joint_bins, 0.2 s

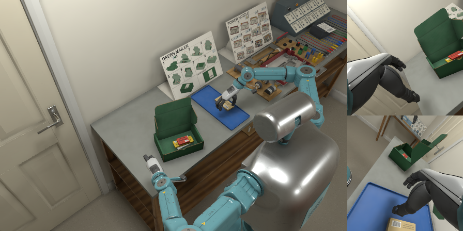R joints 98 62 -98 99 112 -51 -41, 502 -243 104, 0 0 -100, 36 93 0, 69, tips 15 5 124, 21 88 125, 4 88 125. L joints 33 111 -43 135 24 -14 86, 442 343 182, 34 -23 -91, -92 14 -37, 85, tips 15 3 124, 21 -96 125, 4 -97 125. Torso joints 269. Base. Camera -95 739 1336, 47 -44 -76, -69 -73 0

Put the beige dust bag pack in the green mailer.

118 114 140 78 156 90 58 184 128 128 128 128 128 128 128 128 128 129 128 127 128 128 128 128 225 128 128 128 128 128 128 128 128 128 128 128 128 128
